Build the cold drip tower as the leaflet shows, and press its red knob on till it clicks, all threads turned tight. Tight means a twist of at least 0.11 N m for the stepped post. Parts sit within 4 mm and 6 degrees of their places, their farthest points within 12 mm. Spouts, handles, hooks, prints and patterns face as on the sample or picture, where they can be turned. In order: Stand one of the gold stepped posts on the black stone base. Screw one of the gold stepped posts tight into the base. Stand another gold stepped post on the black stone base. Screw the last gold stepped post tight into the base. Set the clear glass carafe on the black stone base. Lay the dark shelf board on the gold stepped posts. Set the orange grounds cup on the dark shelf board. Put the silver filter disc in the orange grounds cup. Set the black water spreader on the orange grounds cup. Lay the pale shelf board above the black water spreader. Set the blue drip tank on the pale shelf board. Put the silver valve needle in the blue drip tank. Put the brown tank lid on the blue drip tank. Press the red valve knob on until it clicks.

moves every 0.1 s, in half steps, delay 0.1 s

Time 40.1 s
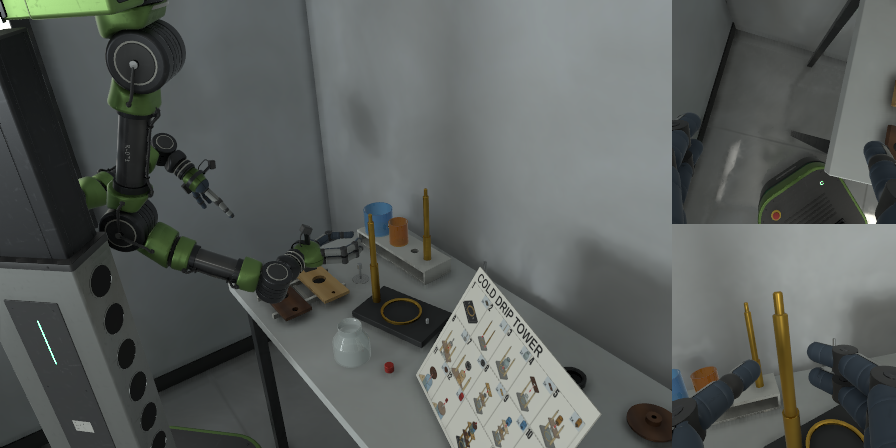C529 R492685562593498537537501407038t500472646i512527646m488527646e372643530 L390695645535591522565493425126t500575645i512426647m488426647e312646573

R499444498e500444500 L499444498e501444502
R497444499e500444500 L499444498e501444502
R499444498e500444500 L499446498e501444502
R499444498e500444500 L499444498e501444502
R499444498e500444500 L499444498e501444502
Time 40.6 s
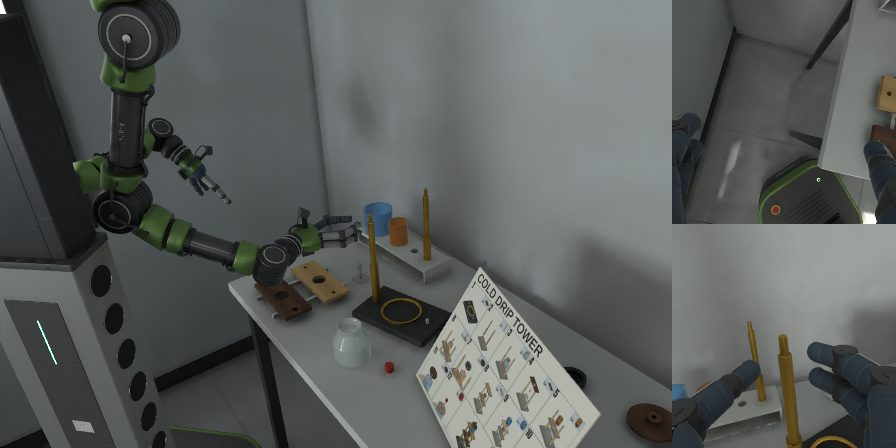C529 R492674562593498537537501407038t500472646i512527646m488527646e372632530 L390684645535591522565493425126t500575645i512426647m488426647e312634573

R499446498e502444499 L499446498e500444500
R499454498e504446500 L497454499e501444502
R499464498e506456499 L497464499e501454502
R499478498e504472500 L499478498e501470502
L499488498
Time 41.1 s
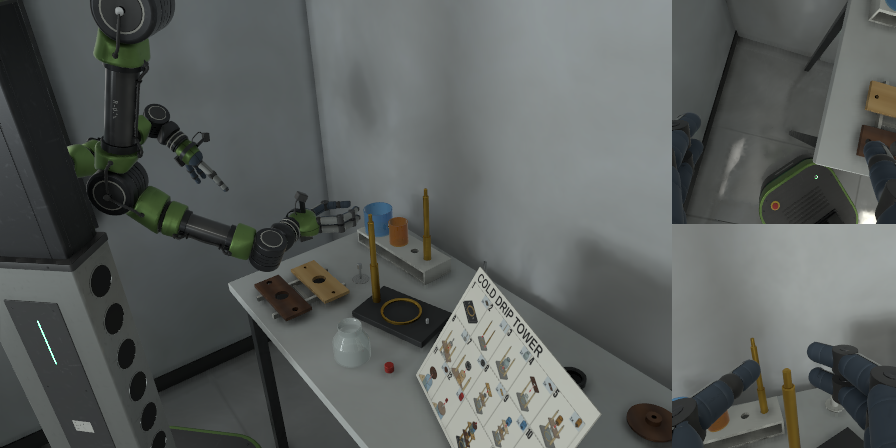C529 R492664562593498537537501407038t500472646i512527646m488527646e373621530 L390674645535591522566493425126t500575645i512426647m488426647e312623573

hold
hold
hold
B496504499
B487512498
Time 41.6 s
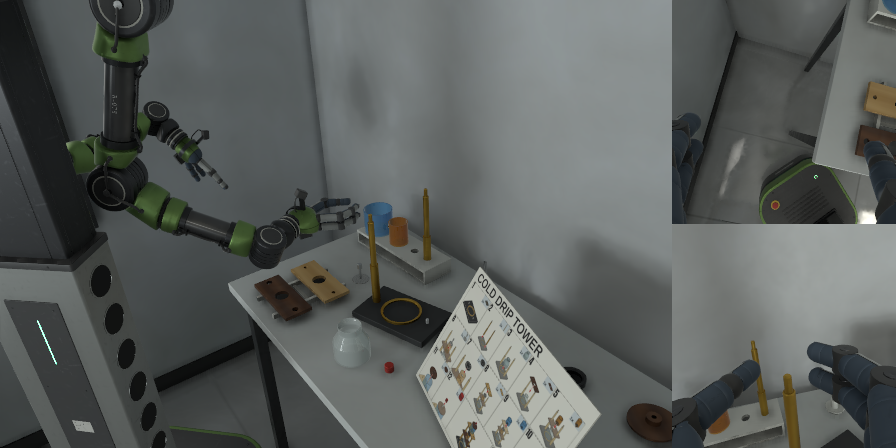C529 R492663562593498537537501407038t500472646i512527646m488527646e373619530 L390673645535591522566493425126t500575645i512426647m488426647e312621573

B478521497
B475524497
B481518497
hold
hold
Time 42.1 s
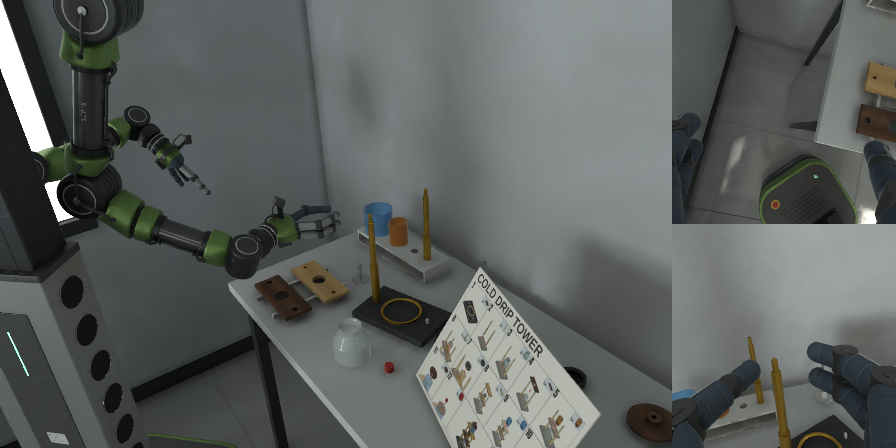C529 R481662552593497536536501407038t500472646i512527646m488527646e362619523 L379672636535591522565493424126t500575645i512426647m488426647e302622566

hold
hold
hold
hold
hold
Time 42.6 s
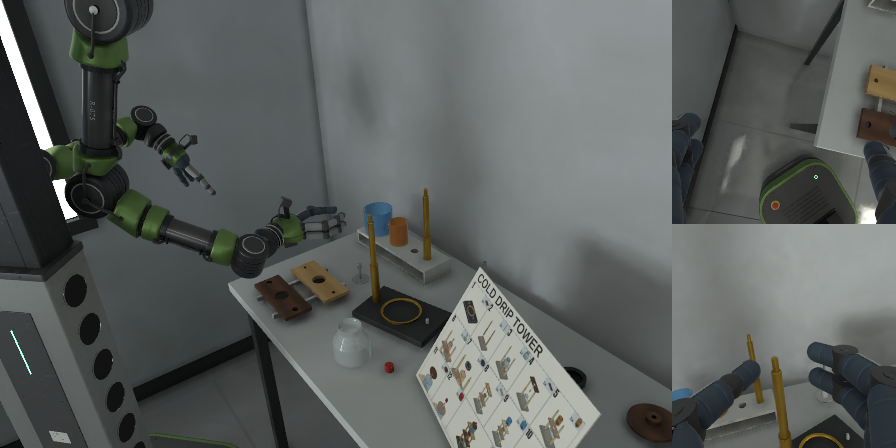C529 R484663554593498536536501407038t500472646i512527646m488527646e363619522 L382674638534592521565493424126t500575645i512426647m488426647e302621567

hold
hold
hold
hold
hold
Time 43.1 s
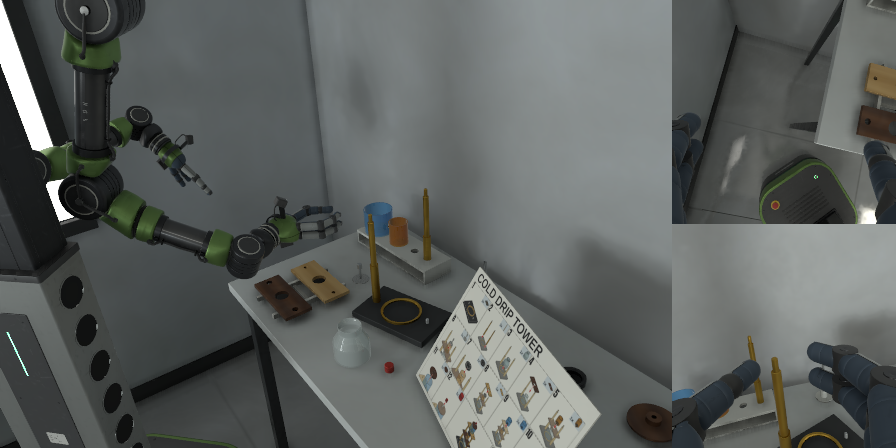C529 R482662553593498536536501407038t500472646i512527646m488527646e362619522 L380673637535591521565493424126t500575645i512426647m488426647e302621566

hold
R499496498497500506500t500497500i500503500m500503500
R505496502493500516500
R515496510485498531500
R522496515479496546500
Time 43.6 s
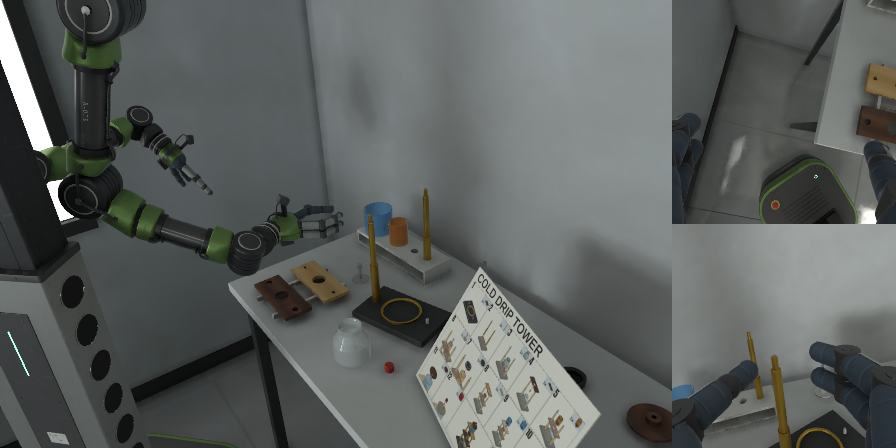C529 R483662554593503536536500407043t500470646i512529646m488529647e362619522 L380673637535591521565493424126t500575645i512426647m488426647e302621566

R529496520475496557500
R534496520469496565500
R537494521467496568500
R538494520465496569500
R539496522463498570500
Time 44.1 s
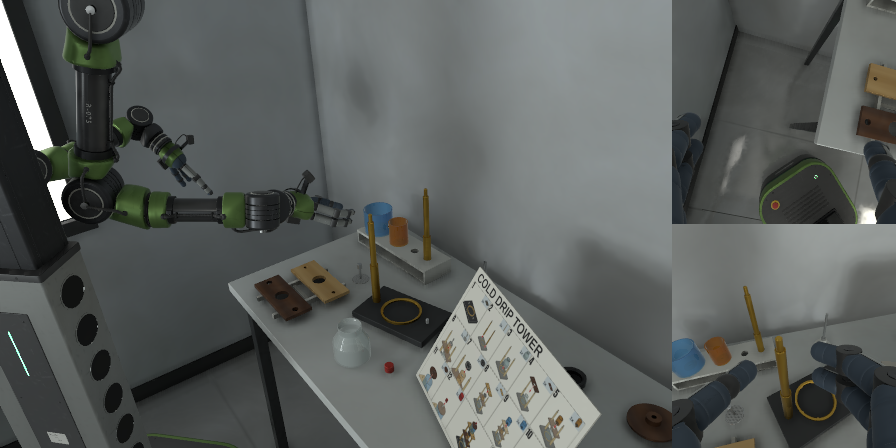C529 R489663558582546535540498408044t500469646i512530646m488530647e364620518 L380673637535591521565493424126t500575645i512426647m488426647e302621566

R541498521463498570500
R541498521462498571500
R539498522462498571500
R540498523461498570500
R539498524460498568500
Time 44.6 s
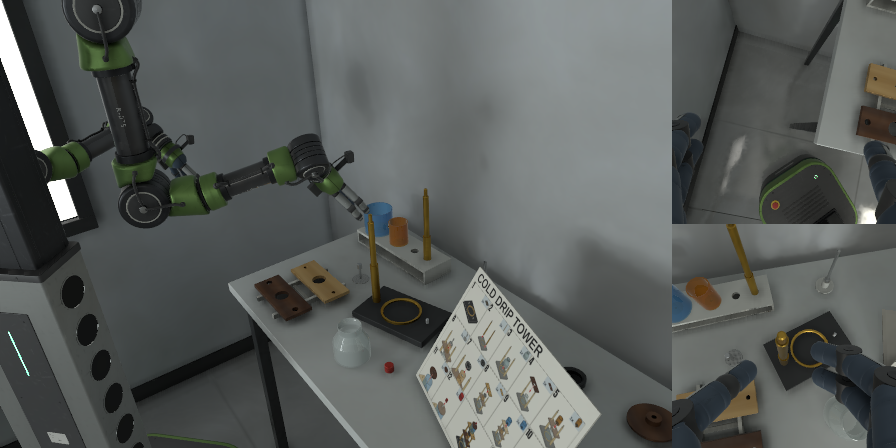C529 R497664563548586519544495410044t500469646i512530646m488530647e390625519 L381673637535591521565493424126t500575645i512426647m488426647e302621566

R536496524462496564500
R532496521467496557500
R525494516474498544500
R516496512481498531500
R507496505
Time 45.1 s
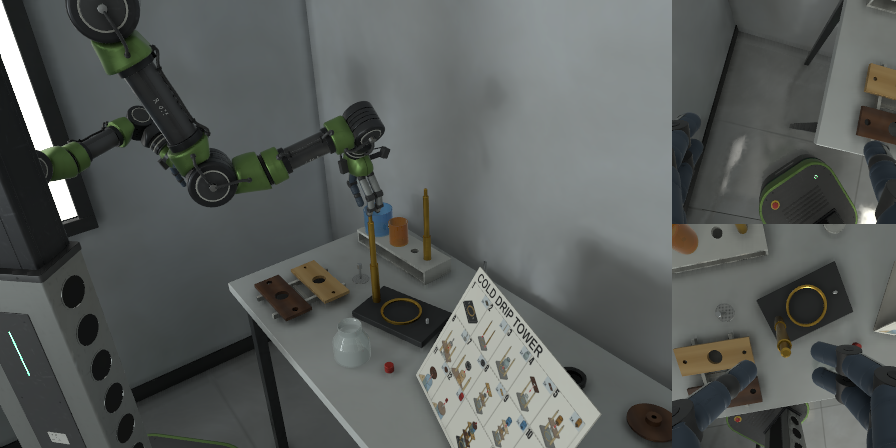C529 R503664567509600497548493412044t500469646i512530646m488530647e422621528 L381673637535591521565493424126t500575645i512426647m488426647e302621566

R501496502496500509500
hold
hold
hold
hold
R499512498
